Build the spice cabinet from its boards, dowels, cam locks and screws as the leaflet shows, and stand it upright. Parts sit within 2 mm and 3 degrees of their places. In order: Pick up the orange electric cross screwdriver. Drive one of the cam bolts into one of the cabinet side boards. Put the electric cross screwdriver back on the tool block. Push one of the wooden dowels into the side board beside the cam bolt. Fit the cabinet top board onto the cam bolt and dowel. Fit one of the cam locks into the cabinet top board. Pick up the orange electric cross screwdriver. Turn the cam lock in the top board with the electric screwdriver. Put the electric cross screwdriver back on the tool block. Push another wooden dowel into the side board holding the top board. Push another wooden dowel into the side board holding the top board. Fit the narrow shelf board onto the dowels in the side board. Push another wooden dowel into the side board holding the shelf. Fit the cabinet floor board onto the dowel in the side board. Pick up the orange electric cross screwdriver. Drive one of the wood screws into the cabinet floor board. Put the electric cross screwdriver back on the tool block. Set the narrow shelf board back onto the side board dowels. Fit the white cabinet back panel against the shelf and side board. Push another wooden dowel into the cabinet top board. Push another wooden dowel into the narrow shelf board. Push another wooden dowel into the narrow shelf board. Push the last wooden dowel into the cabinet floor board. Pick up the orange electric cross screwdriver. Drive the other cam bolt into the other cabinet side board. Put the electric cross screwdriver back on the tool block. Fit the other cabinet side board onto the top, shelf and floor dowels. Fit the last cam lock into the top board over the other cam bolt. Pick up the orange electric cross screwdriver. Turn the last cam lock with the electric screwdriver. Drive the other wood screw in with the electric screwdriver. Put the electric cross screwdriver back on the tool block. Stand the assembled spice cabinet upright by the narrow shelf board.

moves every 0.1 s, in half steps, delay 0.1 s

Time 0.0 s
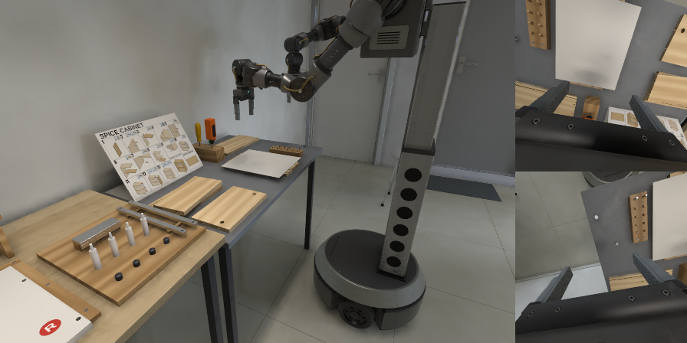C524 R552569651500600500452500412110e601477678 L486573570500600500452500412110e549535531

hold
L498498500500500502500
L488488499500504506500
L470472498499510516500
L450450500500516526500
L434428501499522536500
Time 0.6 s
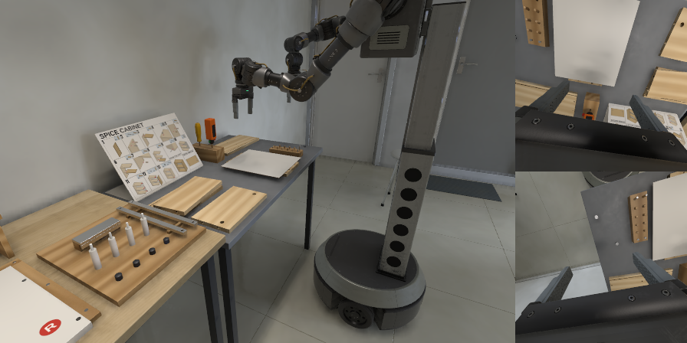C524 R552569651500600500452500412110e601477678 L483570570495600500449497414110e548535530

L424406506498530546500
L423388510494538555500
L423366518491546563500
L434352527487550567500e444470446
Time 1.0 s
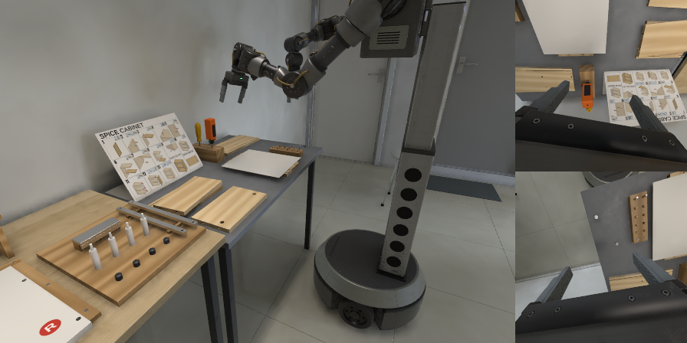C524 R552569651500600500452500412110e601477678 L468552571464593502436477427110e540531525

L449346536483554569500
L465348543481558570500
L480354548479560568500
L492366549479560564500
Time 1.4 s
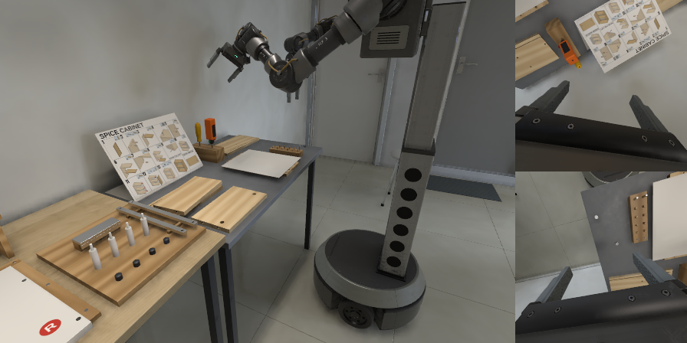C524 R552569651500600500452500412110e601477678 L457521578427566514435437457110e528523513

L499386540480558558500
L502410526480556550500
L503438508479554540500e452400395
L503464488478550528500e464394392
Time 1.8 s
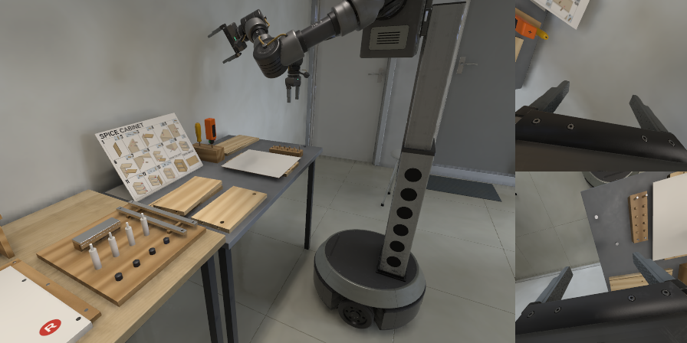C524 R552569651500600500452500412110e601477678 L456497586416537539457410493110e513505496

L503488464475544518500e478398391
L504508444475538510500e492404390
L504526425476534502500e503408385
L507534411478530496500e518418392
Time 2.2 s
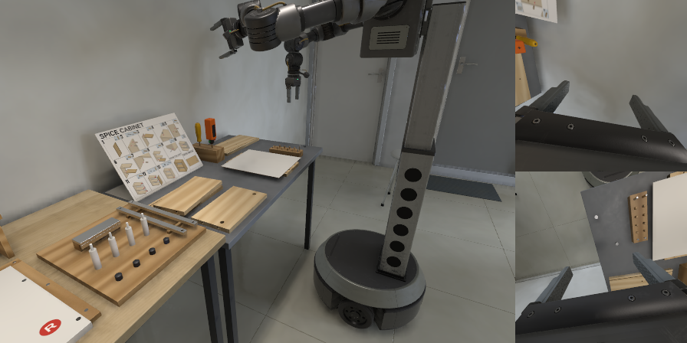C524 R552569651500600500452500412110e601477678 L457494580426533559474406520110e508485474

L511540405479524490500e524432400
L515542403483518487500e531442409
L519544406487514485500e534452417
L522538416491512485500e537466433
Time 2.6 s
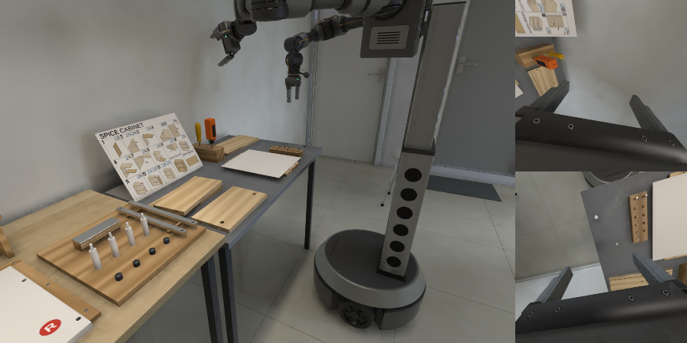C524 R552569651500600500452500412110e601477678 L460502561439545565475411538110e513470453

L523532428493510485500e534474443
L522526442495508484500e525482454
L517520459495506488500e520488470
L512516473497502492500e511494481
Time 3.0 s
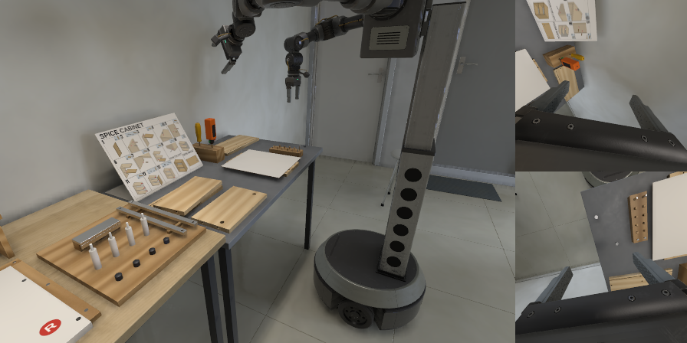C524 R552568651500600500452500412110e601477678 L464509546449555566469416545110e520464440

L505504488
hold
hold
hold
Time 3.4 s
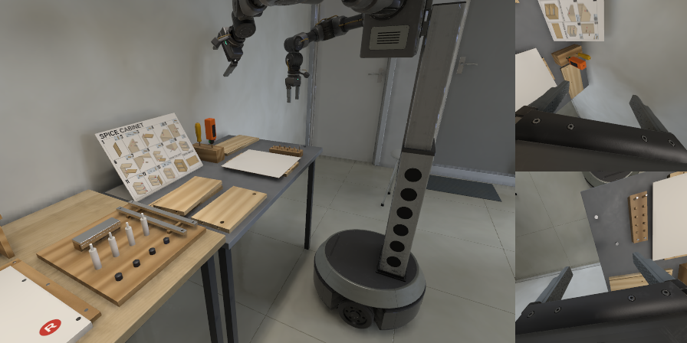C524 R552569651500600500452500412110e601477678 L466511542451557566466418546110e521463438

hold
B501500502
B502500509
B505500518
B508500528
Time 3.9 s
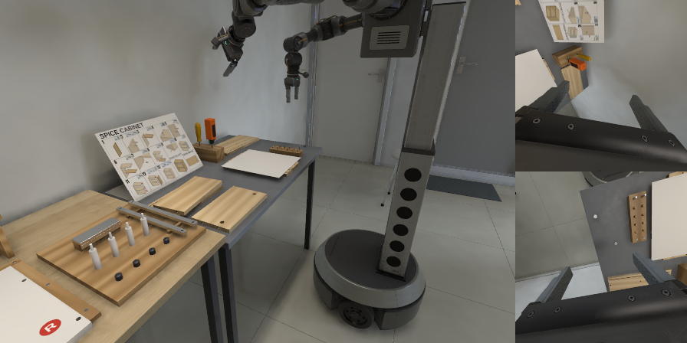C524 R550569650500600500453500412110e599477677 L465511540450557565465418546110e522463437

R498500496 L498502496 B510500538
R496500496 B512501547
L500502494 B515501555
B517501560
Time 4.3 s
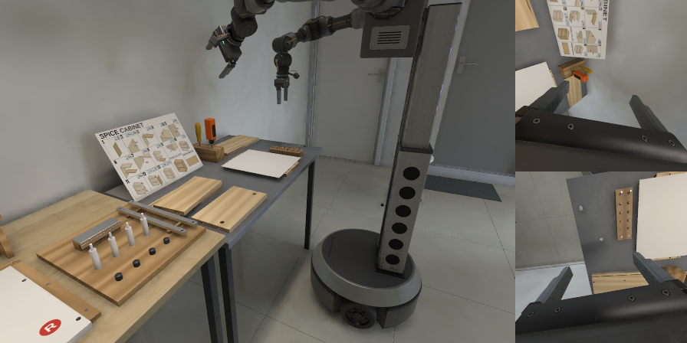C524 R533569639500600500464500407110e581477673 L462511520443557559460418541110e530463426

B519501568
B520501574
R498500498 L500500498 B521502577
B521502580
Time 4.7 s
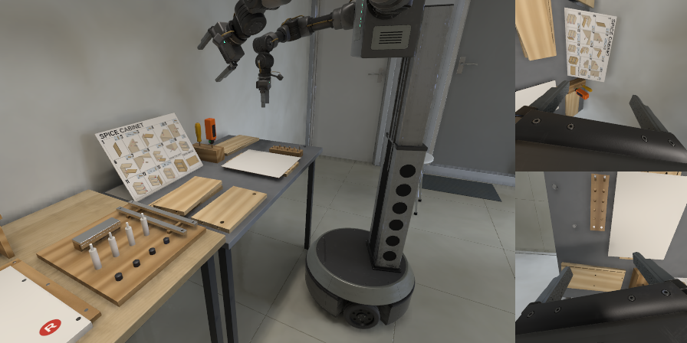C524 R508569618500600500484500401110e549477661 L463511486432557546453418532110e548463409

B522502581
B523502583
B523502582
B522502581
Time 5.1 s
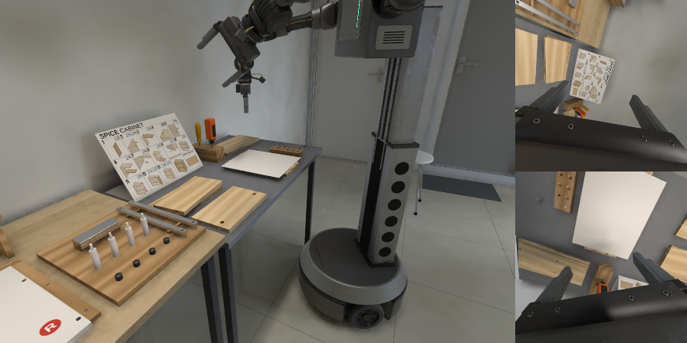C524 R485569585500600500508500400110e514477638 L473511446423557528446418520110e574463392

B521502577
B520502574
B519502570
B517501564
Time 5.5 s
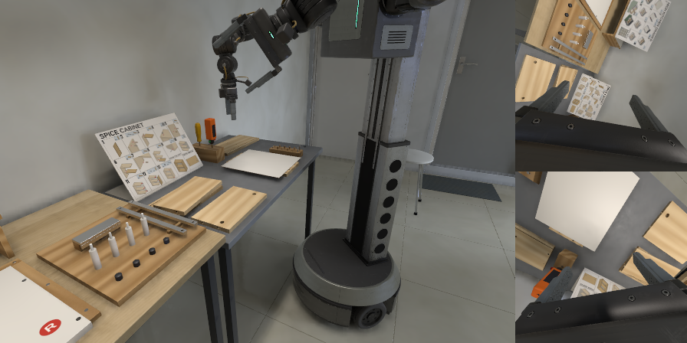C524 R470569550500600500531500405110e487477608 L491511413419557510443418507110e602463383

B515501555
B513501549
R500500504 L498498504 B511501542
B509501532
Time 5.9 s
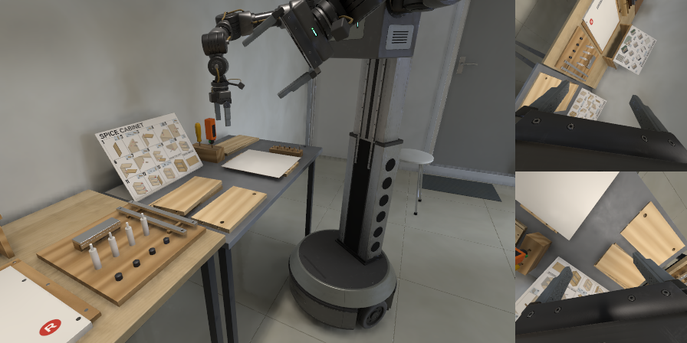C524 R466569525500600500546500411110e472477583 L507511393418557497443418498110e623463381

R502500504 B506501522
R500500504 L498498504 B503501513
hold
R500498504
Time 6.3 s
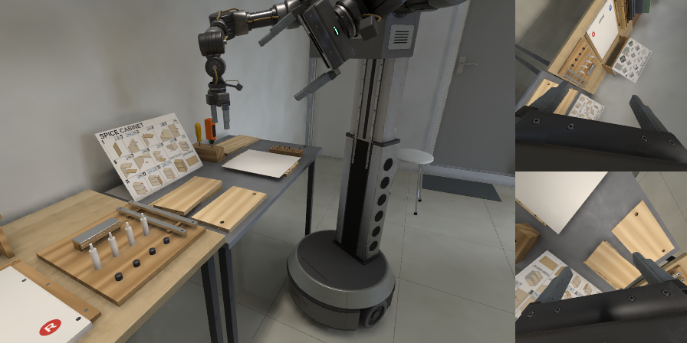C524 R465569516500600500550500414110e467477572 L514511386418557492443418494110e632463381

hold
hold
hold
R487502537500470500460 B500500500
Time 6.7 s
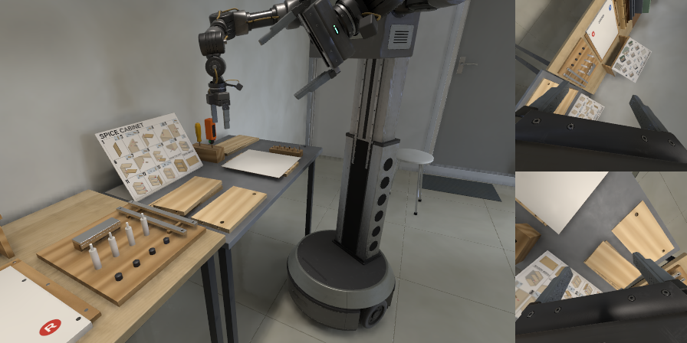C524 R465569516500600500550500414110e467477572 L514511387418557492443418495110e632463381

R476504578500442500460
R468506603500428500460
R468506603500426500461
R467506599500426500500e498478580
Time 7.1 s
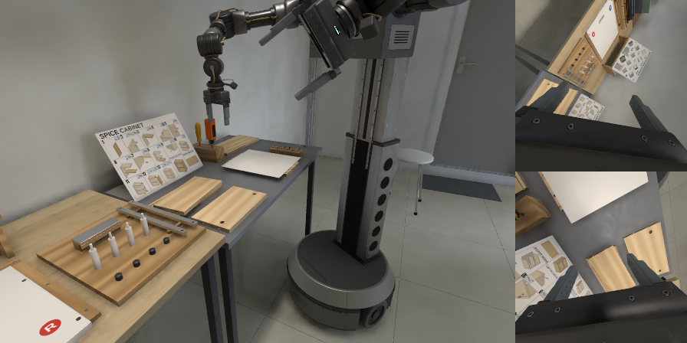C524 R460570531500600500580500440083e465475584 L514511386418557492443418495110e632463381

R469506595500426500500
R469504593500426500500
R469504595500428500500
R469506599500428500500
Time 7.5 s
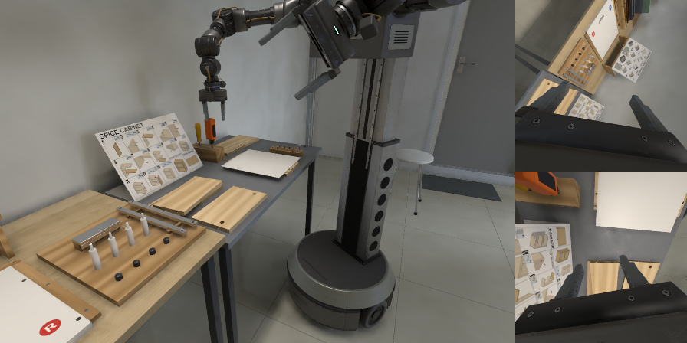C524 R453571551500600500599500489065e466471601 L514511386418557492443418494110e632463381

R469506599500428500500
R467506597500426500500e517480563
R467506597500426502500
R469504595500426502500
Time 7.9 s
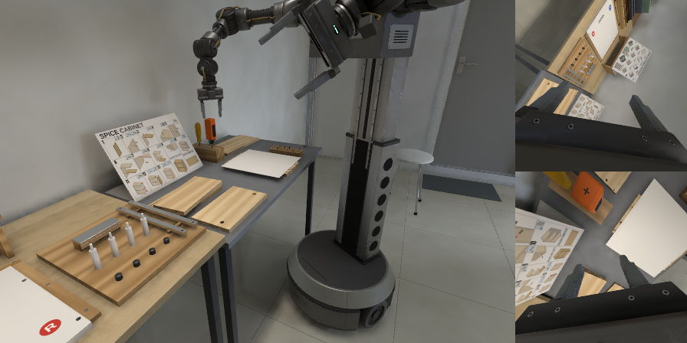C524 R447572572500600500592500540065e469469616 L514510387418557492443418495110e632463381

R471504594500426500500
R469504597500426500500e524504556
R469508593500432502500
R480514560500456502500
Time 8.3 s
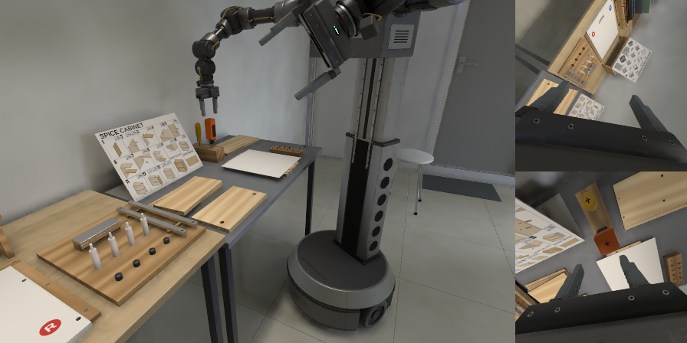C524 R441573591500600499560501580065e473467627 L514511386418557492443418495110e632463381

R492518523
R500514500502496500500
hold
hold
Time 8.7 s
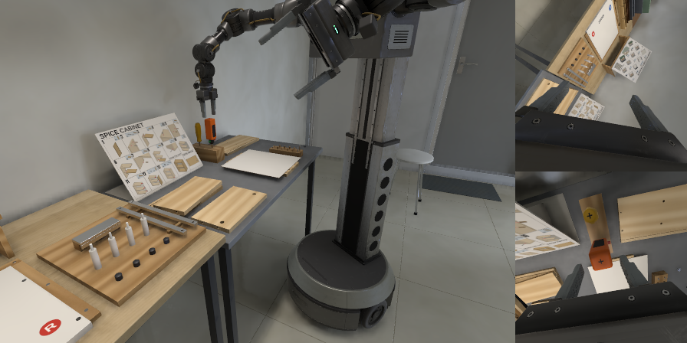C524 R439576597500600500548500588065e475469630 L514511387418557492443418495110e632463381

hold
hold
hold
hold
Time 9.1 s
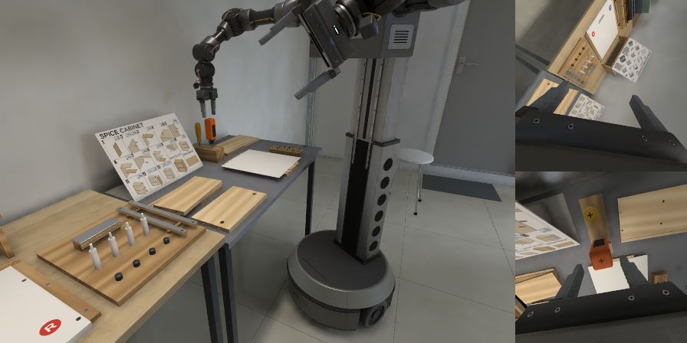C524 R439576597500600500548500588065e475469630 L514511387418557492443418495110e632463381

hold
hold
hold
hold
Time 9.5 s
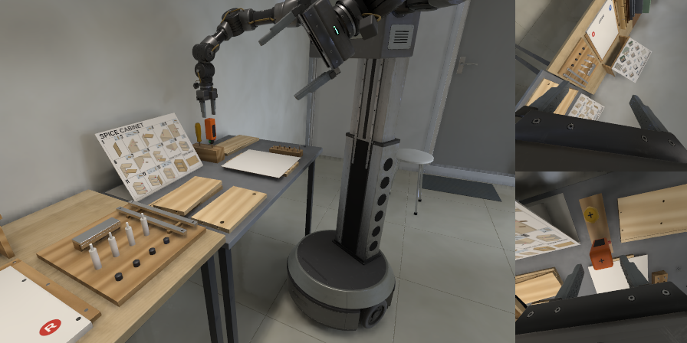C524 R439576596500600500548500588065e475469630 L514511386418557492443418495110e632463381

R500526502
R500554502498498500500
R500568502
R500568500500496500500
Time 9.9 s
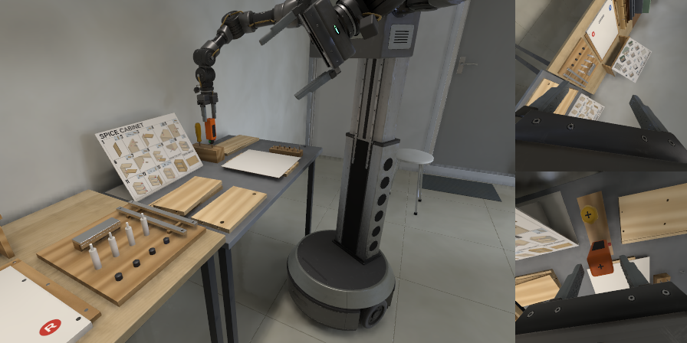C524 R439583597500600499547501588065e474472629 L514511387418557492443418495110e632463381

R500568500
R502564500e503550484
R502538500498498502500e504532496
R500514500
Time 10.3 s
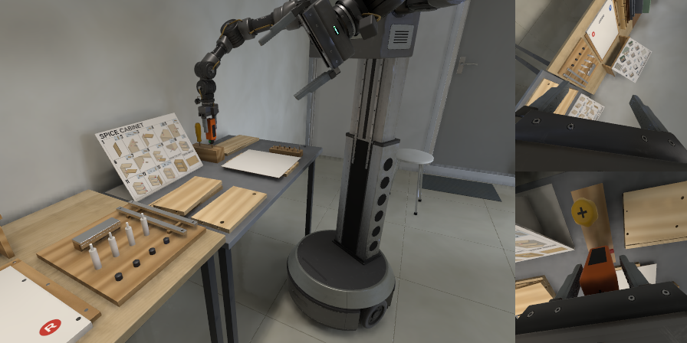C524 R439597597500600500546500589065e473481624 L514511386418557492443418495110e632463381

R500500500
R502500500500500500460
R500498500500500500460
R500498500500500500460
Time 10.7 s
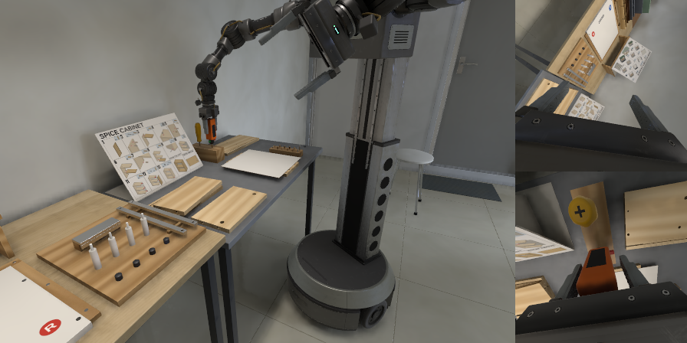C524 R439597597500600499545501589065e474483624 L514511387418557492443418495110e632463381

R500500500500500500460
R500500500500500500460
R500500500500500500490
R500496500500500500490
R500474500500500500490
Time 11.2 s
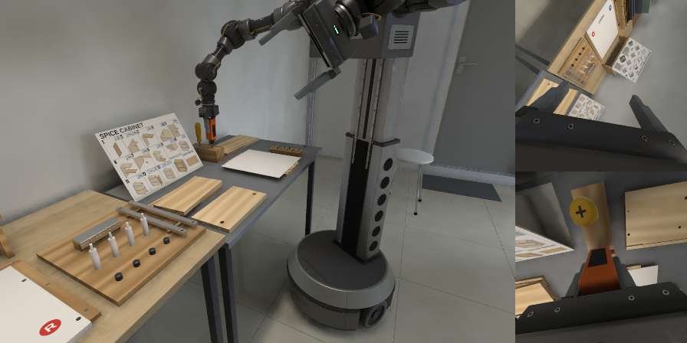C524 R439597597499600499545501589042e474483624 L514511387418557492443418495110e632463381

R500450500
R500434500
R502430500
R502430500
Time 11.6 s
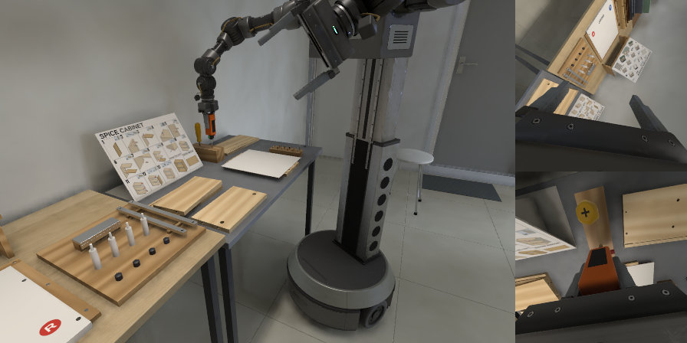C524 R439589597500600499545501589042e474478627 L513511387418557492443418495110e632463381

R500436500
R500460500
hold
hold
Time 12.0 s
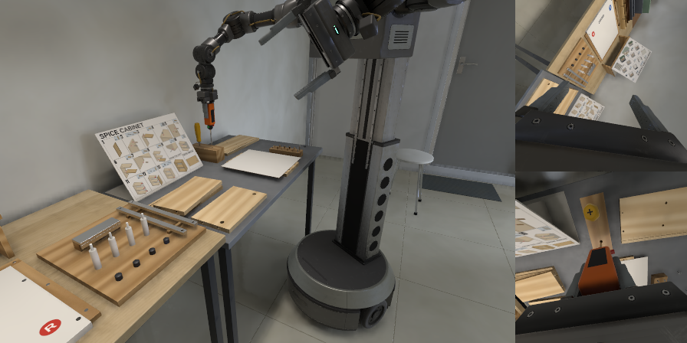C524 R439577597499600499545501589042e476471632 L514511387418557492443418495110e632463381

hold
hold
hold
R502496498
hold
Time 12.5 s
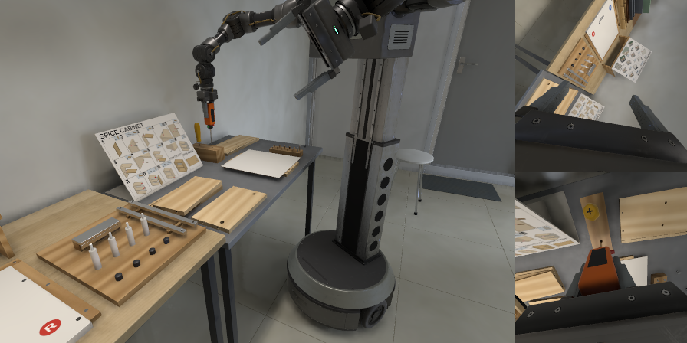C524 R439577597500600499545501589042e476471632 L514511387418557492443418495110e632463381

hold
hold
B499500497
B496500489
B492500478
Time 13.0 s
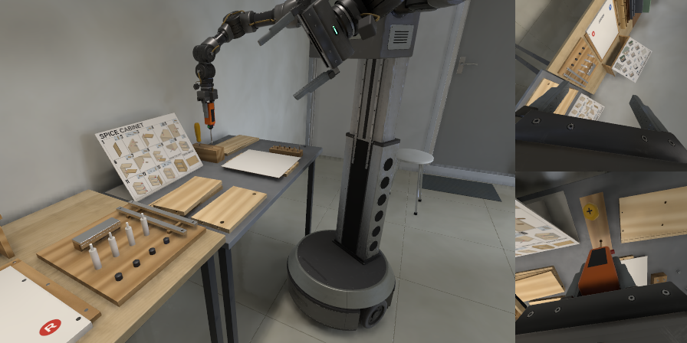C524 R440577597500600499546501589042e476471632 L513511387418557493443418495110e632463381

R502498506 L500498504 B488500466
B484501455
B480501445
R504496506 L502496506 B478501438
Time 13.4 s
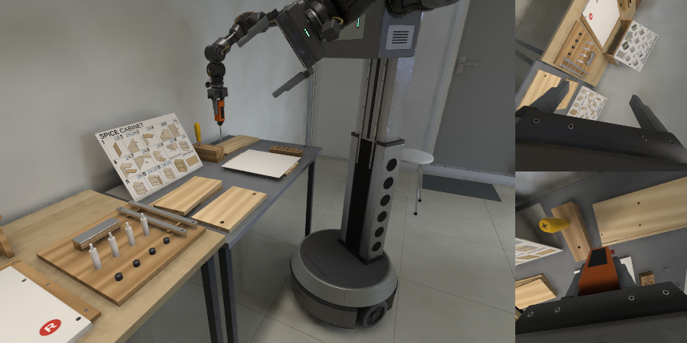C524 R449577615500600499554501584042e489471646 L503511398418557500443418500110e620463382

R504496502 B475502431
R502496500500502500500 L502498500 B473502425
B472502423
R502496500 B472502423
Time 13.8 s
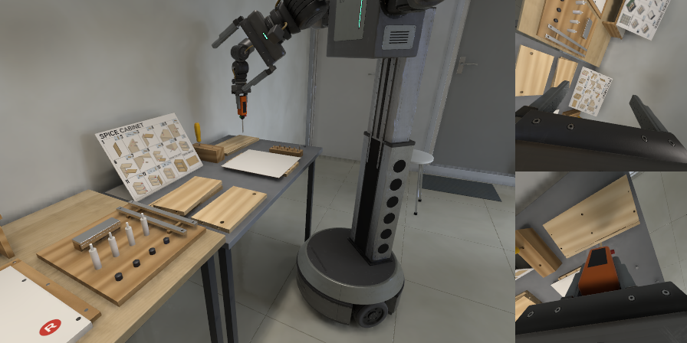C524 R482577655499600499572501569042e523471673 L484511432420557519444418513110e597463387

L502500500 B472502422
B473502423
B474502428
B476502433
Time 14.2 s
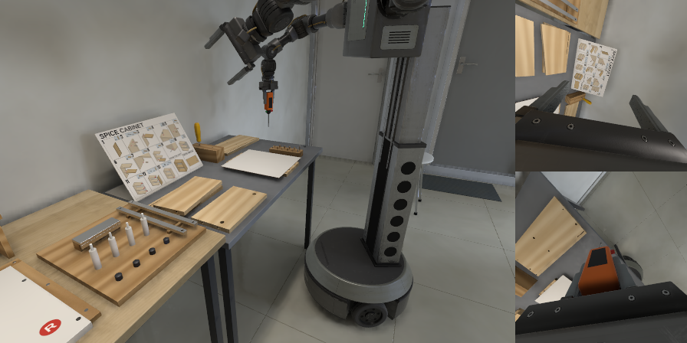C524 R522577685499600499586501551042e566471693 L473511468427557537449418526110e573463398

B479501440
B482501449
B485501460
R496496496 L498502494 B489501470
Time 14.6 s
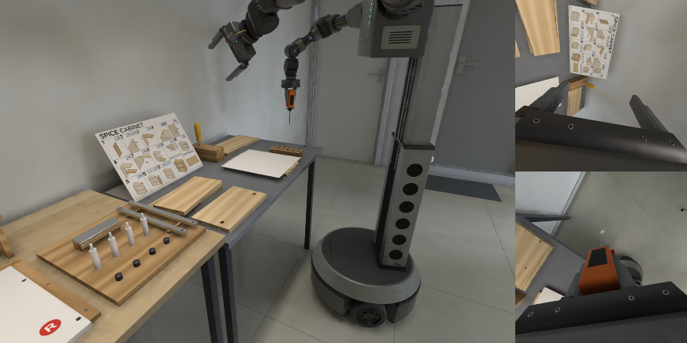C524 R556577701499600499593501536042e603471702 L471511495434557548454418534110e556463410

B494501482
R496498496 L498502494
R494498496 L498502494
hold
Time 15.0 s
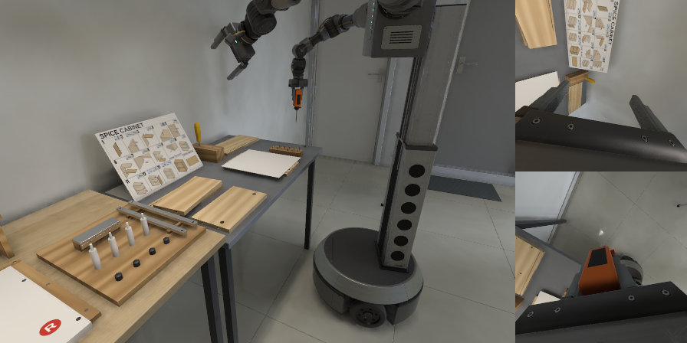C524 R564577704499600499595501532042e615471703 L471511501436557551455418536110e552463415

R500498498500498500500
R504498500
hold
hold
